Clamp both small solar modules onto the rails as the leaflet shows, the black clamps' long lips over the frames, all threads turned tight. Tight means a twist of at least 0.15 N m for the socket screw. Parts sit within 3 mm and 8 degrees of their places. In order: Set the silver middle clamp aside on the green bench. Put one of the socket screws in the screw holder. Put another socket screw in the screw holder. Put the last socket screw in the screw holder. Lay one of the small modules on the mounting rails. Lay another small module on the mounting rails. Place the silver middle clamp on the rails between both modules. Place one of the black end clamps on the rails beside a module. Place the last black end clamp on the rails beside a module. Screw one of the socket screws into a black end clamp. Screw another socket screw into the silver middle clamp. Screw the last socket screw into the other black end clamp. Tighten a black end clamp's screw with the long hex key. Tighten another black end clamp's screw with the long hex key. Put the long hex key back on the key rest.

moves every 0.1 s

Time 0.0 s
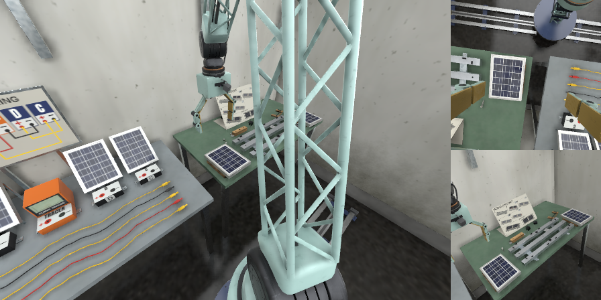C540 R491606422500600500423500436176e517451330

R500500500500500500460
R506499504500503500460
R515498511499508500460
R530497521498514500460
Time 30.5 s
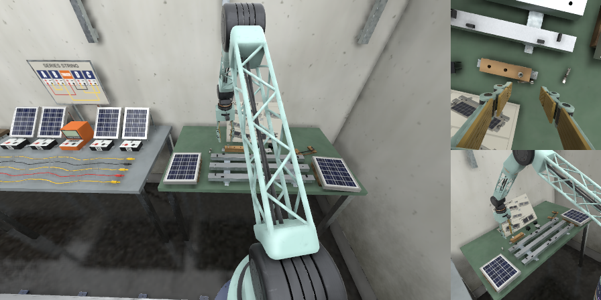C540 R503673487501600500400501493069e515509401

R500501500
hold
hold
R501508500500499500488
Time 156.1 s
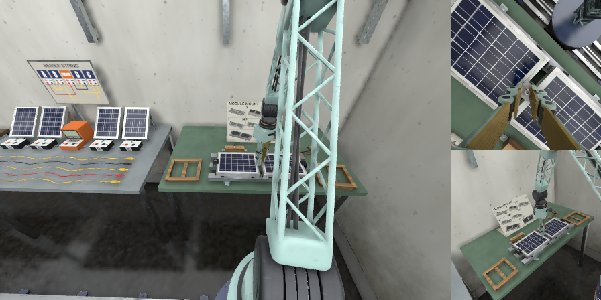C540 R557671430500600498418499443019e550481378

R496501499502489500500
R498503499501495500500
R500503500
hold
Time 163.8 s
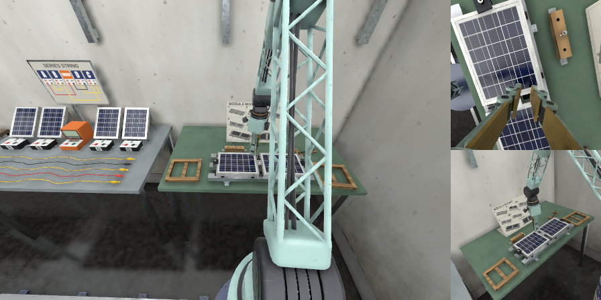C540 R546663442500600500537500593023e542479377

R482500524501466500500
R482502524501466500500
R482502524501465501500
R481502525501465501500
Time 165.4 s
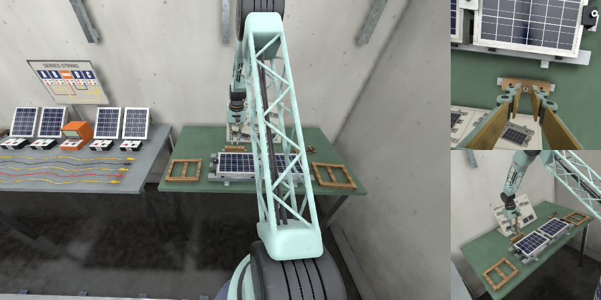C540 R520671478500600499400500502023e526501397

R499502500501497500500
hold
hold
R501505501
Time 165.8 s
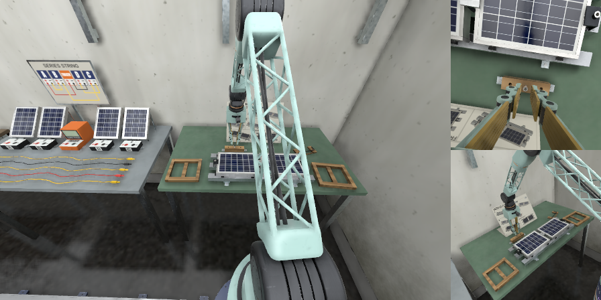C540 R519671478500600500400500501024e526501397

R501510500
R500512500
R500511500
R500508500
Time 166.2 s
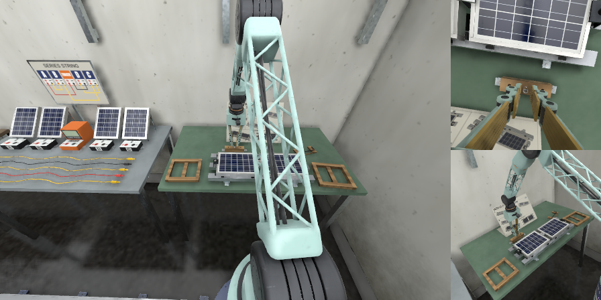C540 R520676478500600500400500502023e526504399

R500505500
R500501500
R500500500500500500485
hold
hold
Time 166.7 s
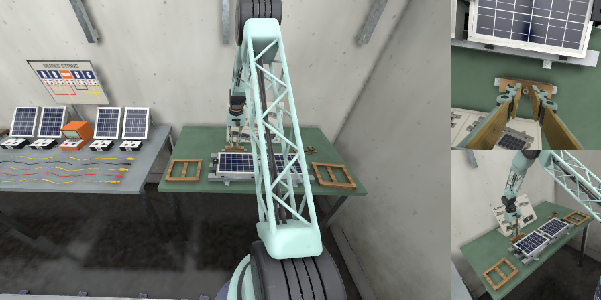C540 R520677478500600500400500502023e525504399

hold
hold
hold
hold
R500500500500500500497
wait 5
R500492500
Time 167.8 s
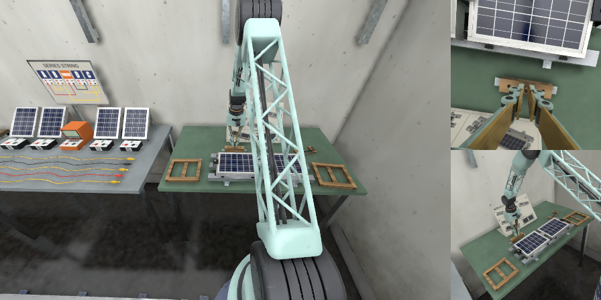C540 R520677478500600500400500502011e525504399

R500483500
R500478500
R502480500500499500500
R508484496500492500500
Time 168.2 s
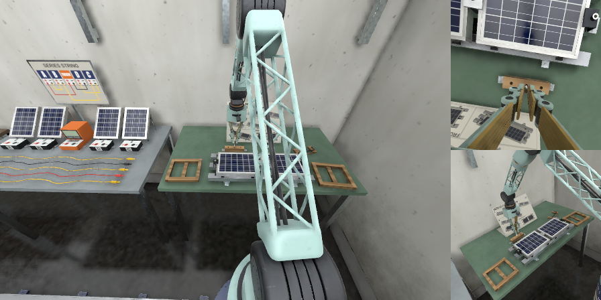C540 R520668478500600500400500500011e526500396

R518485491500485500500
R535486483500480500500
R549485477499477500500
R556486472499478500500
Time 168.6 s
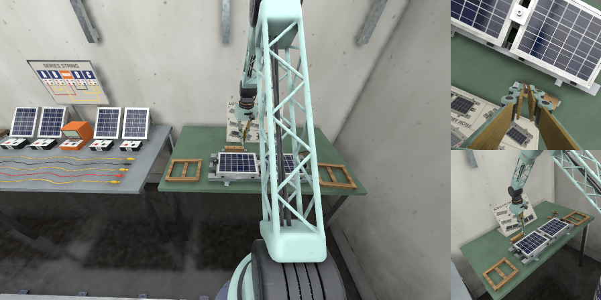C540 R533663471500600501404500474011e534492390

R557488472498480500500
R558489472498482500500
R559491472498482499500
R558492472498483499500
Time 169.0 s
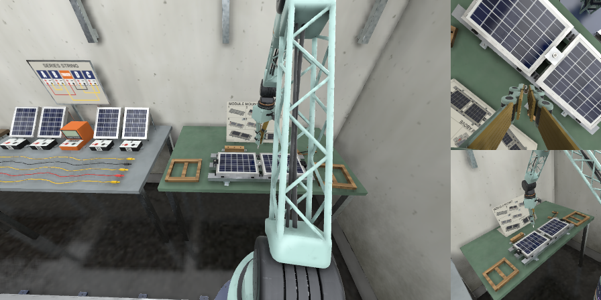C540 R561658458499600500417499445011e549485382

R557492472498484499500
R558494472499484499500
R559494472499484499500
R558494472499484498500
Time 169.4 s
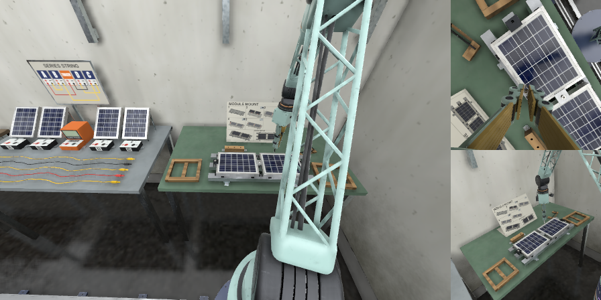C540 R585655446498600500432498427011e564480374

R558496472499483498500
R558496472500482498500
R558498472500481498500
R557502472499478498500
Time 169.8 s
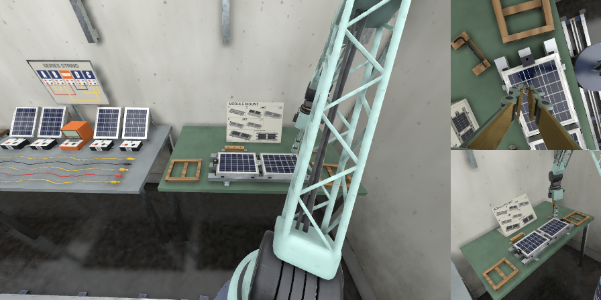C540 R610654434499600501455500411011e578478366

R554506474499476498494
R535511484499482498494
R514514493499490498494
R502510500499496498500
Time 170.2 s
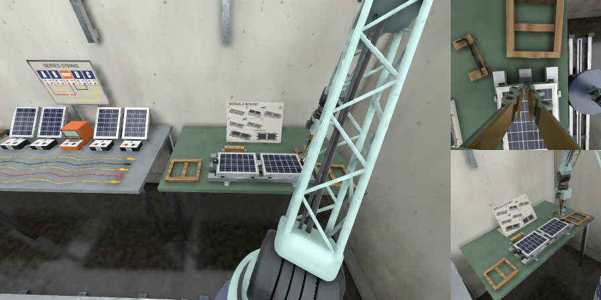C540 R622658428499600500476500403010e588480364

hold
hold
hold
hold
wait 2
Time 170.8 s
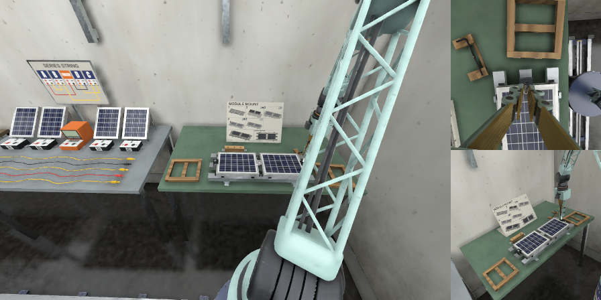C540 R622658428500600500477500403010e587480365

R501501499
R503502499501500499500
R505503499
R505503499501500498500
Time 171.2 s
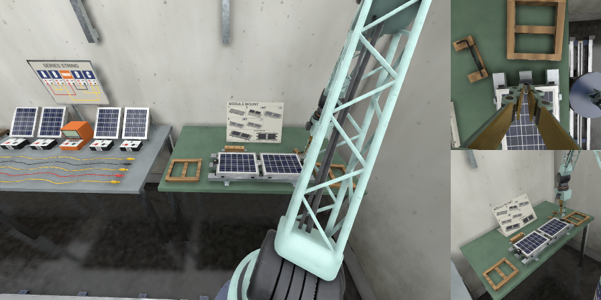C540 R623659428501600501477501403010e588480365

R504503500
R502504500
R501505499500500499500
R500506499
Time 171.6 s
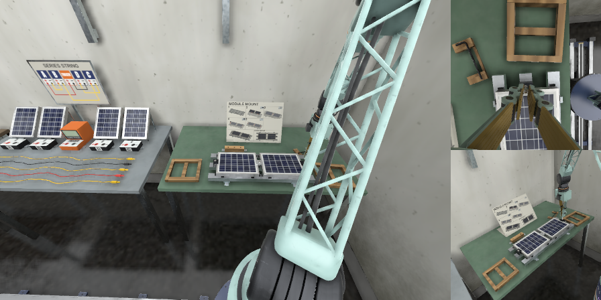C540 R624661427502600501477502403010e588481365

R500505500
R500505501
R500506500
R500506500
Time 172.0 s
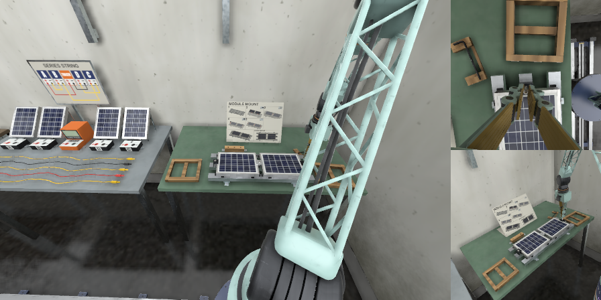C540 R624663428503600501477502403010e589483367

R500505500
R500505500
R500505500
R500506500
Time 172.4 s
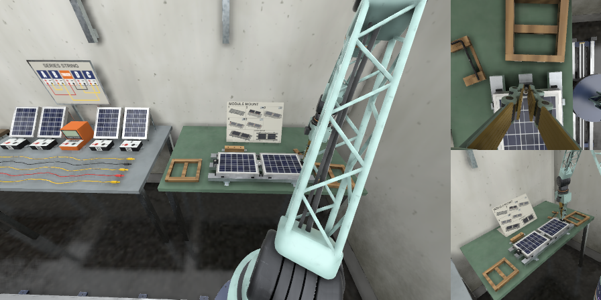C540 R624666428503600501477502403010e590484368

R500506500
R500506500
R500506500
R500505500
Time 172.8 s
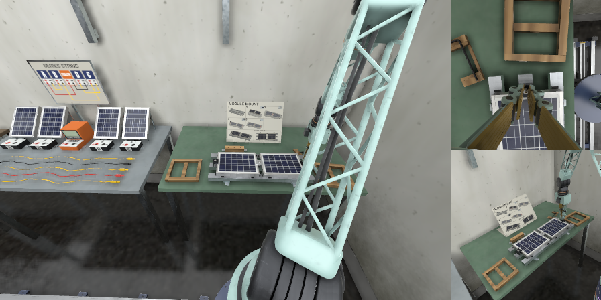C540 R624669428503600501477502403010e590485369

R500505500
R500504500
R500500500
hold
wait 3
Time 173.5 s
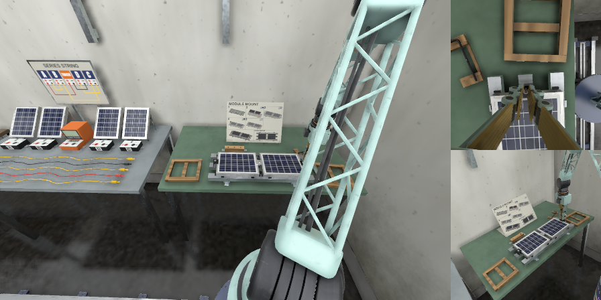C540 R624669428503600501477502403010e591486370

hold
R500500500500516500500
R500500500500532500500
R500499500500538500500
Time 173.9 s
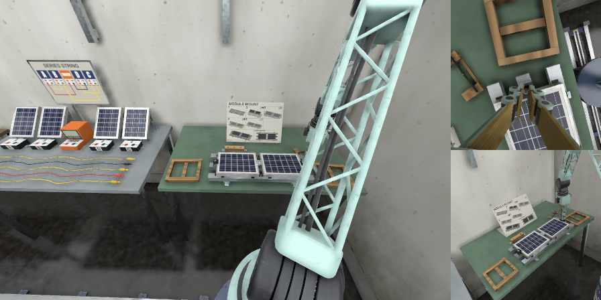C540 R624669427503600500449502414010e591486370

R500499500501539500500
R500499500501540500500
R500499500500540500500
R500499501500541500500
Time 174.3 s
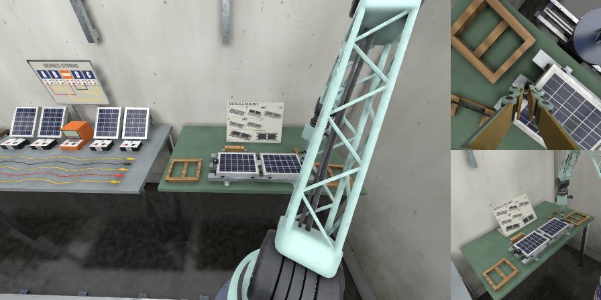C540 R624669427503600499413502450010e590487371

R500499501501542500500
R500500500501542500500
R500500500501541500500
R500500500500541500500
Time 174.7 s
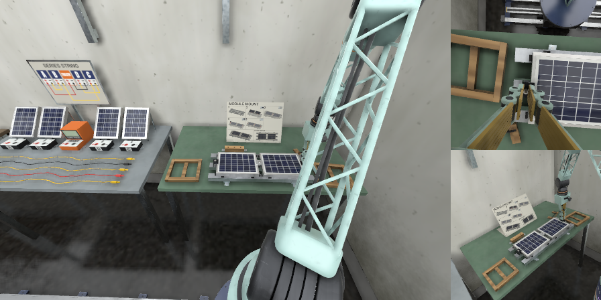C540 R624669428502600498402502518010e591487371

R501500500500542500500
R501500500500543501500
R501500500500537500510
R500500500500520499504
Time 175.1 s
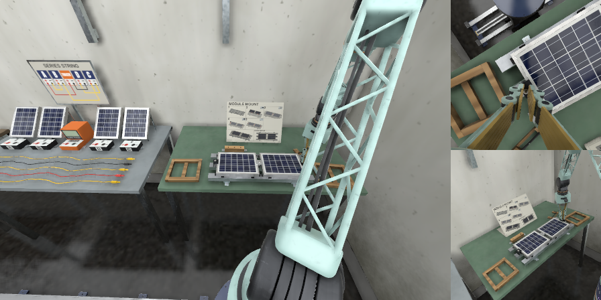C540 R624669428499600497426501568010e592488371

R500500500500506499500
hold
hold
hold
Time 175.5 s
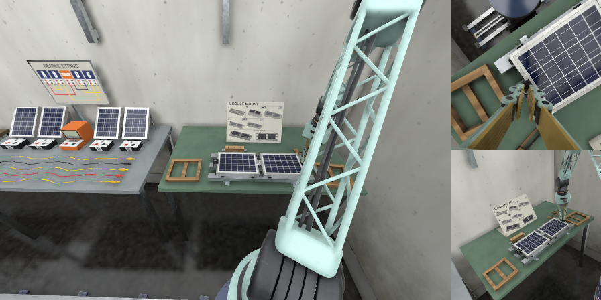C540 R624669428500600497428502569012e592488371

hold
hold
R499501501501497500500
R496503503502489500500
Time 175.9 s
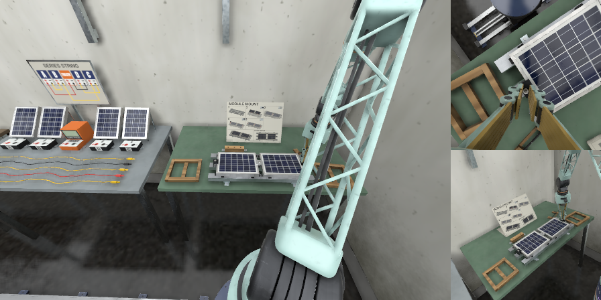C540 R624670428500600498425501566015e592488371

R493505501503485500500
R490504495
R491504489501494501500
R500505487499489501500
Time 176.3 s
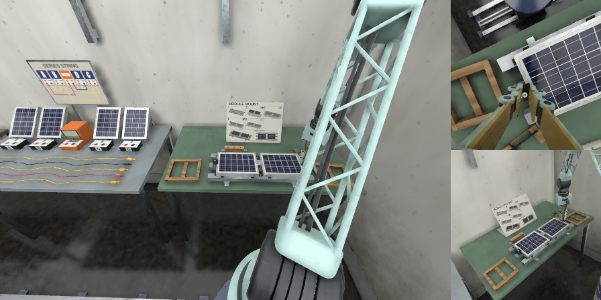C540 R622670425501600501416500554015e591486370

R509504492499486502500
R512501503499491501500
R512500511
R512500516500500500500
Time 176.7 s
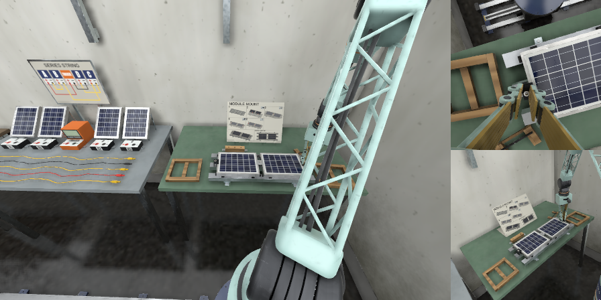C540 R625671427499600500410499544017e593487370

R509500515500497499500
R498500512500490499500
R490500506501486498500
R489500495
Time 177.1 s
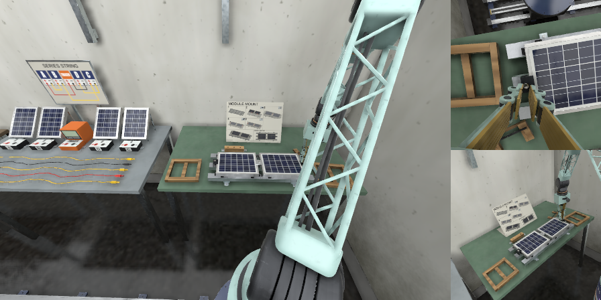C540 R624671431500600500405500531017e592489372

R490500486500497499500
R490500481
R495500484500497501500
R504499488500490502500
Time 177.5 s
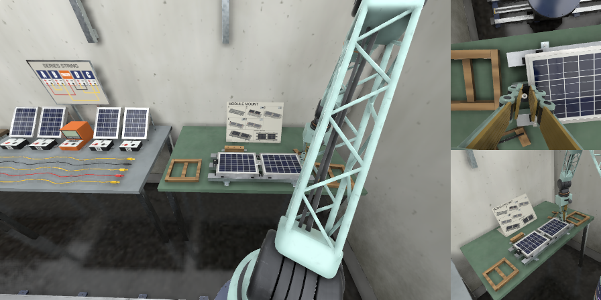C540 R623671425501600501404501526015e591486370

R511499496499486502500
R511499507
R508500515
R507500519
